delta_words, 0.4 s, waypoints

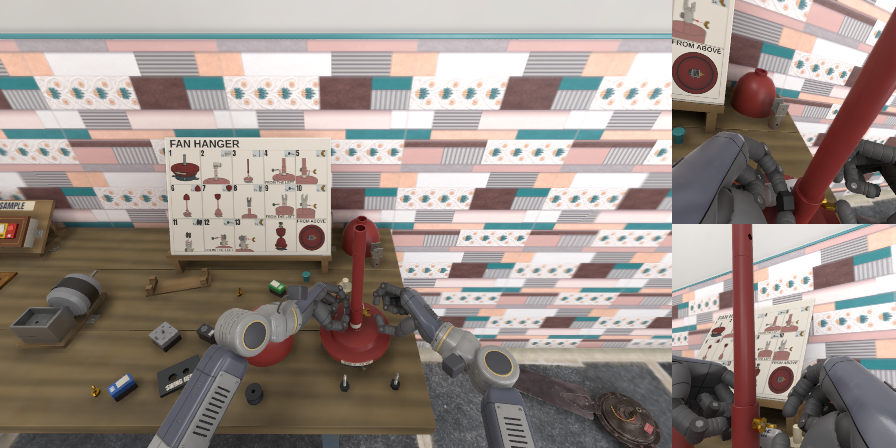R 78 526 413, -83 47 30, -8 -63 77, 7, tips 17 32 107, 18 63 108, 6 44 74, -10 40 66, -21 39 60. L 28 531 408, 82 58 1, 0 1 -100, 5, tips 15 -32 108, 20 -59 107, 6 -45 63, -10 -43 56, -22 -41 51. Base. Head 0 36. Camera 1378, 0 59 81, 100 0 0

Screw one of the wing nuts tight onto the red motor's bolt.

R left 4 up 1 away 3 tipaway 22 ccw 3t500500500i500500500m500500500r500499501l500500500 L down 2 near 3 tipnear 13 close 5t501484491i501516490m500500500r500500500l500500500 B500500500
